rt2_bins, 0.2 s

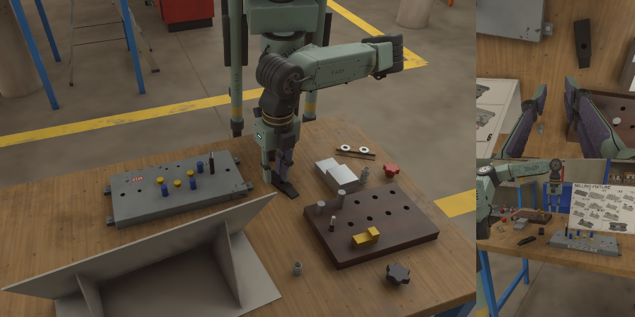R 703 -85 127, 0 0 -100, -39 92 0, 27. Base. Camera 1359 -198 731, -76 3 -65, 6 100 -2

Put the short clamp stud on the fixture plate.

0 145 148 125 128 128 192 199 128 128 128
